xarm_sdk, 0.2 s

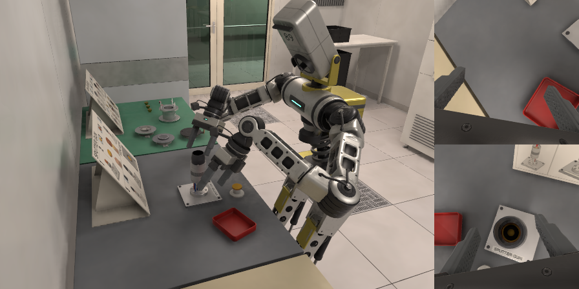R 486 12 198, 46 31 -83, 57 -82 1, 76. L 490 245 199, 54 -5 -84, -67 -64 -39, 110. Base. Camera 680 1051 740, -22 -87 -45, -97 24 0
right.set_servo_cartesian([485.8, 11.7, 198.1, 179.4, -33.9, 35.0])
right.set_gripper_position(587)
left.set_servo_cartesian([490.3, 244.9, 199.1, -155.1, -22.0, -56.1])
left.set_gripper_position(850)
base.move(0.0, 0.0, 0.0)

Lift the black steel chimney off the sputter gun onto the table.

right.set_servo_cartesian([486.0, 11.9, 177.7, 179.4, -34.0, 35.0])
left.set_servo_cartesian([490.1, 244.7, 199.6, -149.4, -12.2, -75.3])
base.move(-0.2, 0.0, 0.0)
